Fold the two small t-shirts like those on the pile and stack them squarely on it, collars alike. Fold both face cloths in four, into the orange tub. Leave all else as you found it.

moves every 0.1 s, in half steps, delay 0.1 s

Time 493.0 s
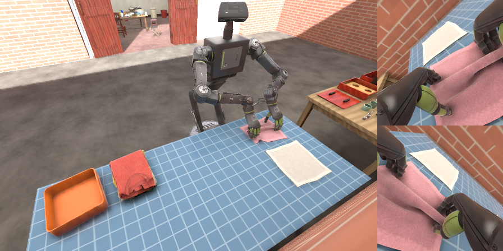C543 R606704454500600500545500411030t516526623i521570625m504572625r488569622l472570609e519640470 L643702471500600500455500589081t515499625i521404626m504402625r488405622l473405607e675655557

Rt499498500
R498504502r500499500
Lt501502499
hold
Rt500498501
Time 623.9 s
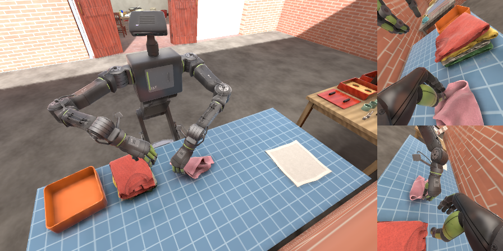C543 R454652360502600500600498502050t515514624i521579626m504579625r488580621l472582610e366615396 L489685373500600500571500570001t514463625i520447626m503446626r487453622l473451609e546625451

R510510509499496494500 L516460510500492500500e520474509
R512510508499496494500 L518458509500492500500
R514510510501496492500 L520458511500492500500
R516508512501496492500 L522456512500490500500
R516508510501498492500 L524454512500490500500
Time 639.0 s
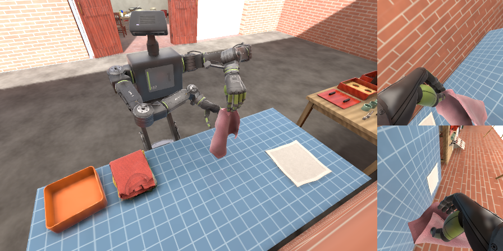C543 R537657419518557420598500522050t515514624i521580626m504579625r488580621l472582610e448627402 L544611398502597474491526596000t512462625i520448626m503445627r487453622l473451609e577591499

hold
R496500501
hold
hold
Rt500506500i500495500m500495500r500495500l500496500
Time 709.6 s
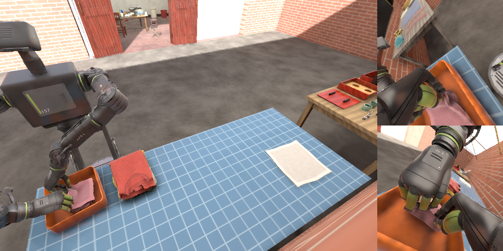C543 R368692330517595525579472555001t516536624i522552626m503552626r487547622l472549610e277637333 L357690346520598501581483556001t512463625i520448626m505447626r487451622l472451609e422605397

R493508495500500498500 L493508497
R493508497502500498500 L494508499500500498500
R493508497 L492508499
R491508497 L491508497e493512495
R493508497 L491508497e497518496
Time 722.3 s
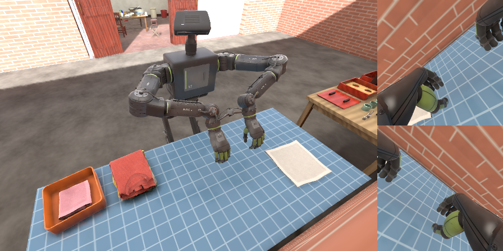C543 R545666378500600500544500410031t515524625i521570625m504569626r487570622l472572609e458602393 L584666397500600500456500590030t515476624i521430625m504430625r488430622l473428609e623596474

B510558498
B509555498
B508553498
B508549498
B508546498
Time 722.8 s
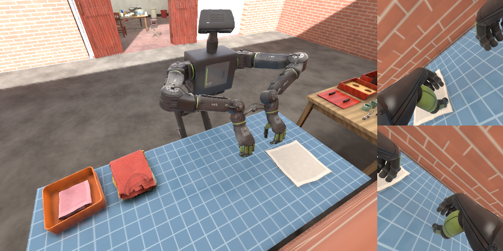C543 R573666387500600500544500410031t515524625i521570625m504569626r487570622l472572609e486602402 L612666405500600500457500590030t515476624i521430625m504430625r488430622l473428609e652596481

B507543498
B506540498
B506537499
B505533499
B505528499
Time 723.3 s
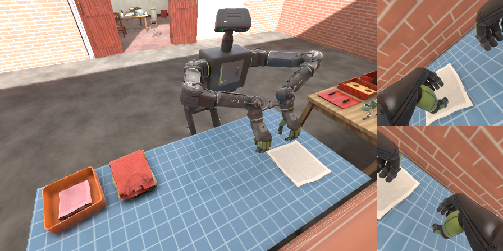C543 R593666393500600500543500410031t515524625i521570625m504569626r487570622l472572609e506602408 L632666411500600500458500591030t515476624i521430625m504430625r488430622l473428609e672596487

B504524499
B503520499
B502517499
B502513500
B502508500
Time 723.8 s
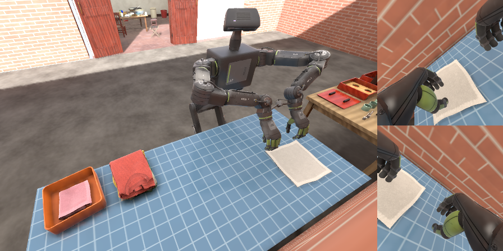C543 R603666395500600500543500410031t515524625i521570625m504569626r487570622l472572609e516602411 L641666414500600500458500591030t515476624i521430625m504430625r488430622l473428609e682596490

hold
hold
hold
hold
hold
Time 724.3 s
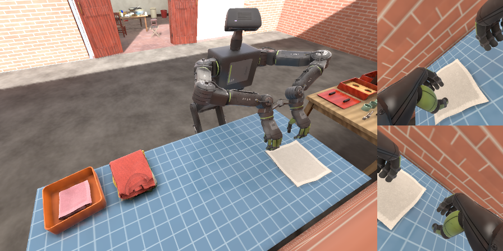C543 R603666395501600500543500410031t515524625i521570625m504569626r487570622l472572609e517602411 L642666414500600500458500591030t515476624i521430625m504430625r488430622l473428609e683596489

hold
hold
R516512499 L516510497
R534522496500502500500 L535520492500502500500
R548530494 L549528488
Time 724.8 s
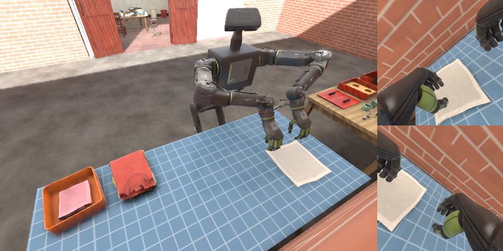C543 R607668395501600500542500409031t515524625i521570625m504569626r487570622l472572609e521603411 L645668413500600500458500591030t515476624i521430625m504430625r488430622l473428609e684598491

R552532493500504500500 L553530487500502500500
R554534493 L555532487
R558536492498504500500 L559534486498504500500
R560536492e566522509 L560534484e510516512
R560538492500502500500e565520512 L560536484500502500500
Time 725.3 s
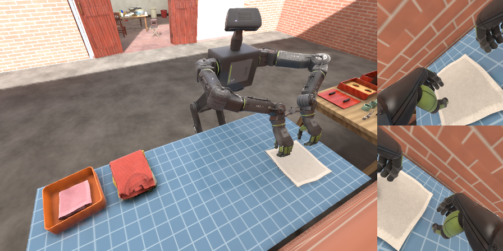C543 R622678392500600500540500408031t515524625i521570625m504569626r487570622l472572609e537610412 L661677408500600500461500592030t515476624i521430625m504430625r488430622l473428609e688603494

R555536491500504500500 L556532485500502500500
R549532492 L551530488500502500500
R546528494500502498500 L547526488498502498500
R538524496500502498500 L539522489498502498500
R522516498 L521514494
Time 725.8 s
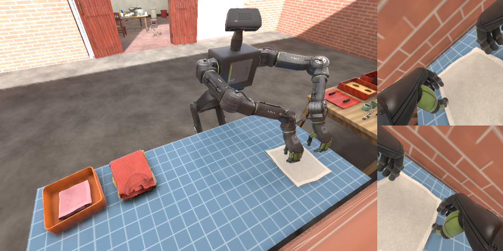C543 R636686390500600501537501407031t515524625i521570625m504569626r487570622l472572609e552616417 L675684404500600500463500593030t515476624i521430625m504430625r488430622l473428609e689608495

hold
hold
hold
hold
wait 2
L496500501
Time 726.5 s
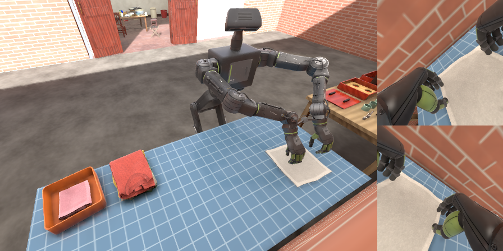C543 R637687390500600500537500407031t515524625i521570625m504569626r487570622l472572609e553617417 L676685404500600500463500593030t515476624i521430625m504430625r488430622l473428609e689609495

hold
hold
hold
R498518500t500499500i500501500m500502500r500501500l500501500 L498518502t500501500i500499500m500499500r500499500l500499500
R498536500 L498536500
R500550502 L498550500
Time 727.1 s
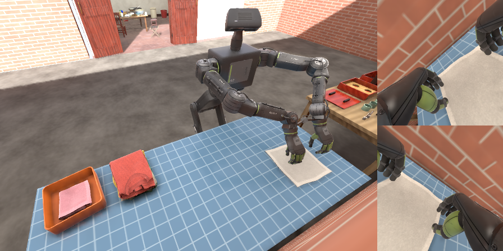C543 R637689390500600500537500407032t515524625i521571625m504570626r487571622l472573609e553619418 L676687404500600500462500593031t515476624i521430625m504430625r488429622l473427609e688611494

R500552500498500500500 L496552501500502500500e492524489
R498550500e512524510 L498550500e491522485
R498542500e510518509 L498542500
R500522500 L498522500
R498512502 L498510502
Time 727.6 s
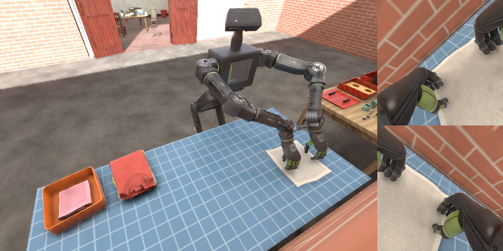C543 R637702390500600500537500407033t515523625i521571625m504571626r487571622l472573609e556626420 L676700404500600500463500593032t515476624i521429625m504429625r488429622l473427609e686617492

hold
hold
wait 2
R496498501
hold
hold
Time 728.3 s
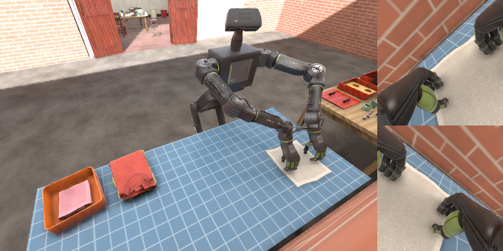C543 R637702390500600500537500407033t515523625i521571625m504571626r487571622l472573609e556626420 L676700403500600500463500593032t515476624i521429625m504429625r488429622l473427609e686617492

hold
R500504500 L498502502
R500510502 L498508502
R500514502 L498514500
R500514502500502500500 L498514500
R498512502 L498512500
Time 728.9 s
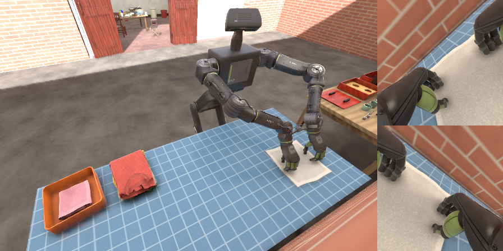C543 R637704390500600500537500407033t515523625i521571625m504571626r487571622l472573609e557627420 L676702403500600500463500593032t515477624i521430625m504430625r488429622l473427609e686618491

R498512502 L498512502
R498510502
L496510503m500499501
Li499499501
R498508502
Li500498501
L498508502
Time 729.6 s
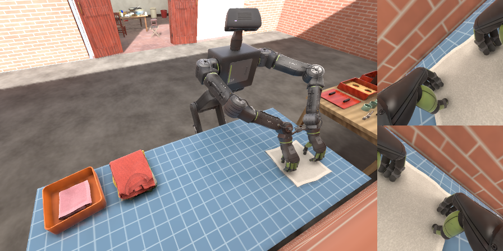C543 R637704390500600500537500407033t515523624i521570626m504571625r487571622l472573609e557627421 L676702403500600499463501593032t515477624i521431625m504430625r488429622l473427609e686619491

Rt501500500i501500501 Lm500498501
Rm499500500
Li500497500
hold
Ri500501500
Rt501505500i500493500m501495500r500495500l500495500 Lt500495500i500504500m500505500r500506500l500504500
hold
Rt500506500i500492499m500495500r500495500l500495500 L498510502t500495500m500505500r500506500l500505500
Rt500505500i500492499m500495500r500494500l500495500 Lt500495500i500504500m500505500r500506500l500505500
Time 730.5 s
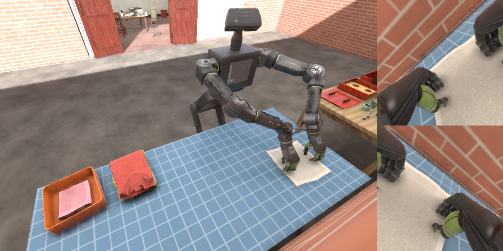C543 R637704390500600499537500407024t515526625i521564626m504566625r487566622l472568609e557627421 L676702403500600499463501593025t515473624i521433625m504434625r488435622l473431609e686619491

Rt500505500i500493500m500495500l500495500 Lt500495500i500504500m500505500r500506500l500505500
Rt500506500i500495500m500495500r500494500l500495500 Lt500495500i500504500m500505500r500506500l500505500
Rt500506500i500494500m500495500r500494500l500495500 Lt500495500i500504500m500505500r500506500l500506500
Rt500507499i500493499m500495500r500494500l500495500 Lt500495500i500504500m500505500r500506500l500506500
Rt500507499i500493499m500495500r500494500l500495500 Lt501494500i500504500m500505500r500506499l500506500
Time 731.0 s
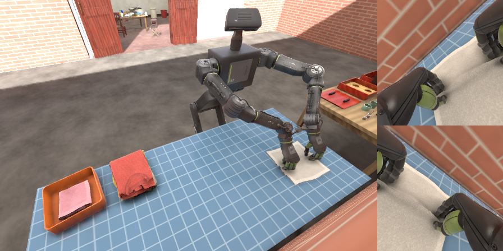C543 R637704390500600500537500407010t515532625i521555626m504558625r487557622l472560609e557627421 L676702403500600499463501593012t514467625i521439625m504441625r488444622l473440609e686619491

Rt500507499i500494499m500495500r500494500l500495500 Lt501494500i500504500m500505500r500506499l500506500
Ri500495499m500495500r500494500l500495500 Lt501493499i500504500m500505500r500506500l500506500
Rt500501500i500494499m500495500r500494499l501495500 Lt500493499i500505500m500506500l500506500
Rm500494500r500495499l501495500 L499508504t500493499i500505500m500506499r500504500l500506500
Rm500494499l500495500 Lt500498499i500506500m500502499
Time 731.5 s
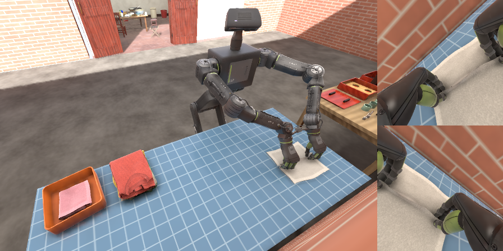C543 R637704390500600500537500407003t515533625i522551626m504552626r487548621l473553609e557627421 L676702403500600499463501593003t515463625i521444626m504447626r488452622l472449610e686618491

R497508505t501509498i499496499m500498499 Li500506499
Rt502522493i498490496m500495497 Li500508498
Rt504532487i497484493m501493496 L497510507t501489497i500505498m500503499
Rt504535484i498482491m501491495 Lt502477493i499510496m501506498
Rt504535484m501491495 L499510504t504467486i499515493m501509496
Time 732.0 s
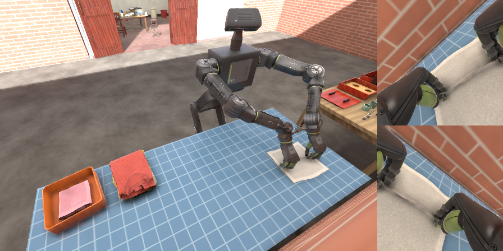C543 R637704390500600500537500407000t515535625i523549625m504550625r487547621l472549609e557627420 L675702403500600499463501593001t515464625i521447626m504447626r488453622l472451610e686619491

R498508502 Lt504465484i498518492m501510495
Ri498481491
Li494516492
R496510501
Li493515493
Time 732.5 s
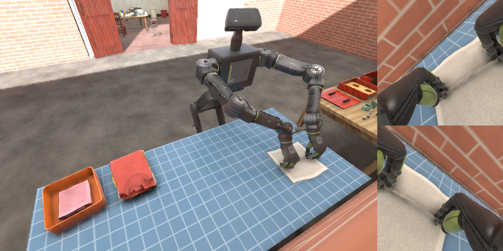C543 R637704390500600500537500407000t515536625i521551626m504551625r487547621l472549609e557627421 L676702403500600500463500593000t517463625i528449625m504448626r488453622l472451610e686619491

R498508500
hold
hold
Li492515493
Lt503466483
hold
hold
hold
Lm500510495
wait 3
R496498501 L496496503
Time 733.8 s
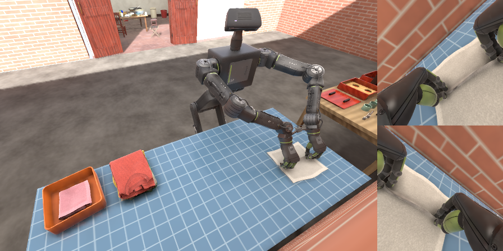C543 R637704390500600500537500407000t515536625i521551626m504550625r487547621l472549609e557627421 L676702403500600500463500593000t517462625i528449625m503449625r488453622l472451610e686619491

R496486503502500500500 L497484505502498500500
R496474503 L498474502i492516493
R496466503 L498468502
R496464503 L497464505i494518492
R496464503500498500500 L497462505i501521491
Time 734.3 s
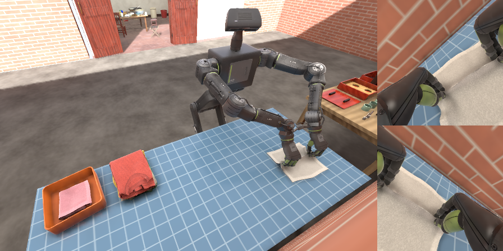C543 R637697390500600500537500407000t515537625i521551626m504550625r487547621l472549609e555624419 L675695404500600500462500593000t515460624i519446626m503450624r488453622l472451610e687615493

R494460501 L494460503t504468484
R490458502498500498500e486470490 L490458502e505472503
R486458502e484468490 L486458502498500498500e501472504
R484458503498500498500e482470491 L484458501496500499500e501476504
R482458503496500499500 L482458501496500499500
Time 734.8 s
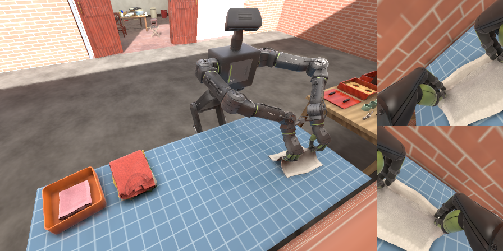C543 R635686390501600499537498407000t515537625i521551626m504550625r487547621l472549609e550616416 L673684404501600499462501593000t516460624i522446627m503450624r488453622l472451610e688608495

R480460503496500499500 L480460501496500499500
R478464504494500499500 L478464502493500497500
R476468504493500497500 L478468504493500497500
R475472506493500497500 L475470506493500497500
R473474507493500497500 L473474507493500497500
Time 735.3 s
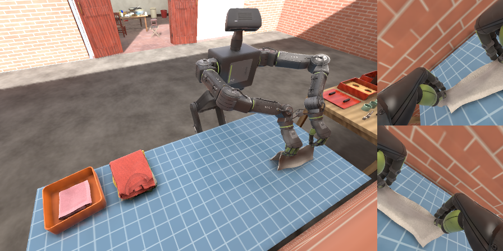C543 R629676391503600493537492407000t515537625i521551626m504551625r487547621l472549609e543610414 L667674405503600493462507592000t516460624i522446627m503450624r488453622l472451610e689604496

R471478509491500497500 L471478507491500497500
R469480507491500497500 L471480507491500497500
R471482507491500497500 L471482509491500495500
R475486508491500497500 L473486507491500495500
R485494507 L485492505
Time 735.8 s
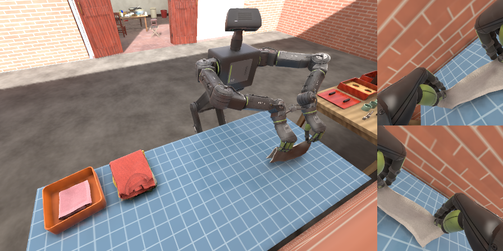C543 R622670392506599485536484408000t515537625i521551626m504551625r487547621l472549609e535607412 L660668406507599485463516591000t516460624i522445627m503450625r488453622l472451610e689603497

hold
hold
hold
hold
hold
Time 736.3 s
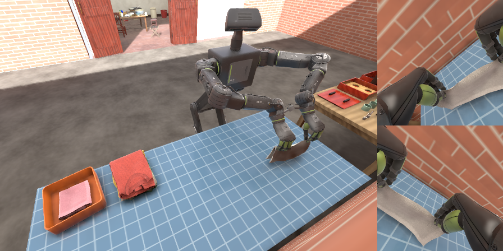C543 R621670392506599485536483408000t515537625i521551626m504551625r487547621l472549609e535607412 L659668406507599485463517591000t516460624i522445627m503450625r488453622l472451610e689603497

R498502502
hold
hold
hold
hold
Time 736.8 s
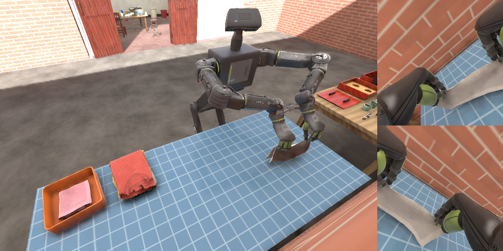C543 R621670393506599485536483408000t515537625i521551626m504551625r487547621l472549609e535607412 L659668406507599485463517591000t516460624i522445627m503450625r488453622l472451610e689603497

hold
R497510507496500499500e502500500 L495510507496502499500e500504500
R496520511493500497500e502506500 L494520511494502499500e503508504
R494524515491500497500 L494524515491500497500
R495524517491500497500 L493524517491500497500
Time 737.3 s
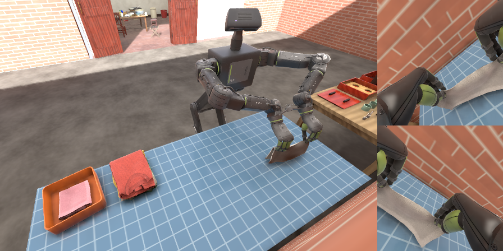C543 R621674394508598481536479409000t515537625i521551626m504551625r487547621l472549609e535609412 L659671407508598481464521591000t516460624i522445627m503450625r488453622l472451610e690605498

R493520519491500495500 L491522520491500497500
R491518522489500496500 L491518522489500496500
R490516526489500496500 L488516524489500496500
R490514528489500496500 L487512529489500496500
R489512530487500496500 L487512531487500496500
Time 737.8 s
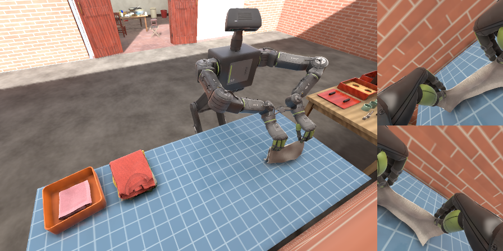C543 R619678400512595472535469412000t515537625i521551626m504551625r487547621l472549609e536613412 L656676413511595472465530588000t516459624i522445627m503450625r488453622l472451610e692611501

R487512533487500496500e506512501 L487514533487500496500
R485514533487500494500e509514503 L487514533487500494500
R485516533487500494500e513516504 L487514533487500494500
R487518533487500494500 L485518533487500496500
R487522533487500496500 L486522535487500496500
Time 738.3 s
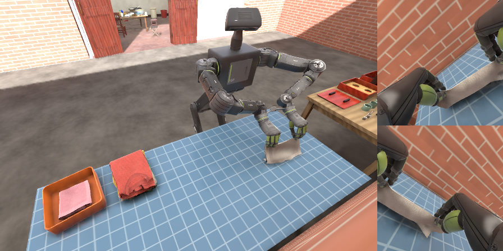C543 R615682408516590460533457416000t515537625i521551626m504551626r487547621l472549609e539618413 L653680421516590460466543584000t516459624i522445627m503450625r488453622l472451610e693618505

R488524535485500496500 L486522535487500494500e499528506
R485526533485500494500 L485524533487500494500e499528504
R485526533487500494500 L485526531487502494500e499532508
R487526531487500496500e510544511 L487526533487500494500e497534507
R489526530489500496500e502554514 L487526533487500496500
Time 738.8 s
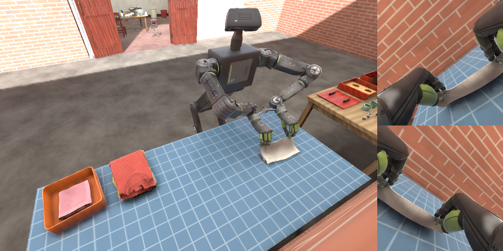C543 R612688416521584449531445422000t515538624i521552626m504551626r487547621l472549609e543627415 L650686429520584449469555578000t516459624i522445627m503450625r488453622l472451610e693627507

R487528529489500496500e496558515 L487526529489500496500
R488526526489500496500e492556515 L488524526491500495500
R488526524491500497500e491556518 L490526526491500497500
R489524522491500497500e489552518 L490524524491500497500
R489524522491500497500e489550518 L489524522493500497500e492534512
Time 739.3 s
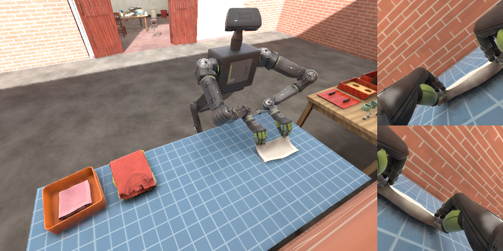C543 R609694423523578442529438428000t515538624i521552626m504551626r487547621l472549609e541642420 L647692436523578442471562573000t516459624i522445627m503450625r488453622l472451610e691635508

R491524520493500497500e491542518 L489522520493500497500e493536517
R491522520493500497500e493536517 L493522519493500497500e493534517
R493520517e495532517 L493520517493500497500
R494520515496500499500e496526515 L492518515496500499500
R495512509e497516509 L493510509
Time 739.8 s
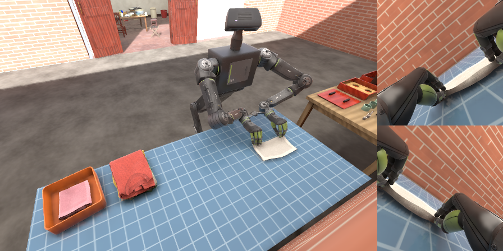C543 R608700427525574438528433431000t515538624i521552626m504551626r487547621l472549609e539652424 L645697441525574438472567569000t516459624i522444627m503450625r488453622l472451610e689642511

L499506504
hold
hold
L498500500
hold
hold
R500502500
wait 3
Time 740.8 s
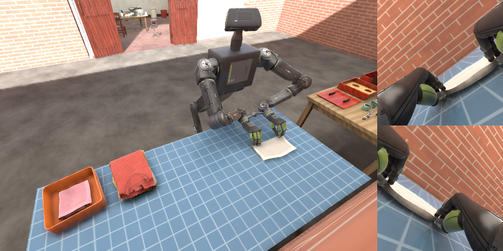C543 R608700427525574438528433431000t515538624i521552626m504551626r487547621l472549609e539653425 L645698441525574438472567569000t516459624i522444627m503450625r488453622l472451610e689643512

Rt503528487i498482492m501493496r500502501l500502500 Lt502473487i498519492m502506497r500498500l500498500
R496500503t502513494i500497498m501502498r500508501l499507501e490508504 Lt500489495i499507496m501497499r499490501l498491501
Rt500495499i500510499m500513499r499520502l499516501e485514507 L499500504t499508499i498491499m501487500r500485501l498480501
R496500503t500488500i499514500r500515500l500518500 Lt497515501r500485500l500482500
R499500504t500485501i499516499m500514500r501508499e488512504 Lt498518501i498489499m500485501
R499500504t500490501i499509500m500507501r501505499l501506499e487514506 L498502502t499511501i500493499m500492500r500492499l502496499
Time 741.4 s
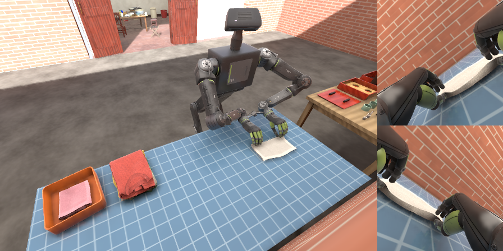C543 R607700428525574438528433431021t515529624i521565626m504564625r487564622l472568610e536655426 L645698441525574438472567569020t515471624i521435626m504436625r487437622l472431610e689643512

R496500503t500497501i500502500e487512506 L499500504t500503500i500497499m500496500
R497498505e487510504 L497500507r500497500
R494498513502500500500t500501500m500499500e489514508 L496498511i500501500m500501500
R491496520e489514510 L493496517e501510518
R489496522502500500500e489516510 L489496522502500500500e502514524
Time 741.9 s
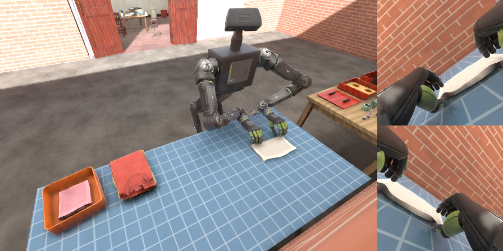C543 R606699431525575438528434431026t515526625i521567626m504567625r488568622l472569609e533659428 L644697444525574438472567569026t515474624i521433625m504432625r487432622l473430610e690644514

R491496522502500502500e489516510 L492496524e502510522
R493492517504500501500e489512508 L493490519504500501500
R494484513504500501500e489508506 L494484513505500503500
R494482511507500503500e490506504 L494480511507500503500
R494484511507500503500e492506503 L494482511506500501500
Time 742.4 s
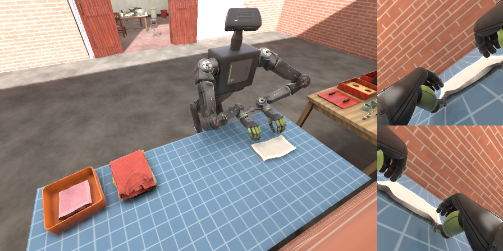C543 R604696435524578442529437428026t515526624i521567626m504567625r488568622l472569609e530662430 L643694449523578441471563572026t515474624i521433625m504433625r487432622l473430610e691643517

R497490507e494504503 L497488507
R498496502
hold
L498502500
R498500498502498500500t500495500i500505500m500505500r500505500l500505500 L498500500502500502500t500505500i500495500m500495500r500495500l500495500
R496492490507494503500e476496492 L506494499507506503500
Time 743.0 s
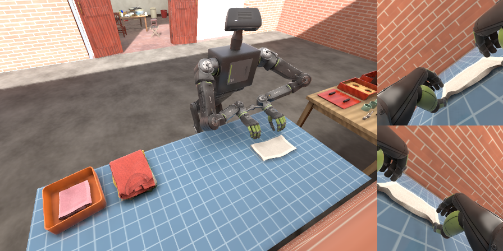C543 R604694436523579443530438427026t515526624i521568626m504567625r488568622l472570609e529662430 L642692450523578442471562573026t515474624i521433625m504433625r487432622l473430610e691642518

R492480479513490506500e457490487 L514486498511512504500
R489474473515488508500 L516482499515516506500
R489470471517486507500l500501500 L514480500515518506500
R489472471517484507500 L516480497515518504500
R491472469516482510500 L516480497517520503500
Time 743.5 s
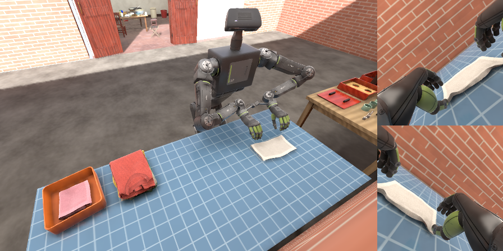C543 R602688430523587456541450423036t515521624i521572626m504572625r488573622l472575609e517655424 L645688449513586450479552583036t515479624i521428625m504428625r487427622l473425610e698629527

R497476470516480510500 L514480498517520503500
R502482473516478510500 L512484498517522503500
R508488472513478508500 L509488494516524501500
R512492472512476508500e473450482 L507490495514526502500
R513494471510474509500e477448484 L503492495514526502500
